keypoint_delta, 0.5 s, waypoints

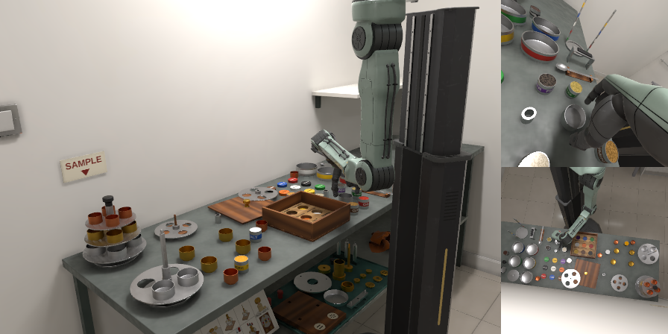R 372 601 1621, 0 100 0, 96 0 28, 51, tips 19 8 149, 19 104 150, 8 52 90, -14 48 80. Camera 657, -1 28 96, 100 4 0

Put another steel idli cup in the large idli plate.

R500509504504501503496500501t500504500i500497500m500500500r500500500
